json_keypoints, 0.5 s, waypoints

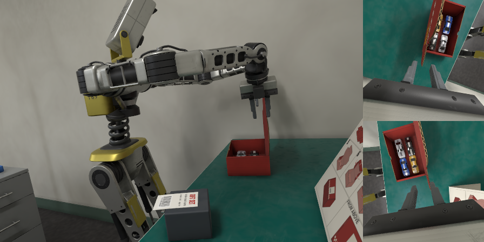R 576 -63 240, 4 32 -95, 100 0 4, 33. L 588 268 234, -1 -31 -95, -100 -1 2, 33. Base. Camera 565 -888 379, -31 94 -16, 95 29 -13
{"right": {"points": [571.0, -100.7, 354.2, 549.7, -62.5, 239.3, 602.4, -62.6, 241.6]}, "left": {"points": [589.6, 304.4, 348.5, 561.2, 267.4, 234.7, 614.4, 268.1, 233.7]}, "base": [0.0, 0.0, 0.000]}

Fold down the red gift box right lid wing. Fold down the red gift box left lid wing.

{"right": {"points": [597.8, -110.4, 347.7, 568.8, -73.8, 234.1, 621.5, -72.6, 233.2]}, "left": {"points": [589.6, 304.5, 348.8, 561.5, 267.6, 235.0, 614.6, 268.5, 234.0]}, "base": [-0.3, 0.0, 0.000]}
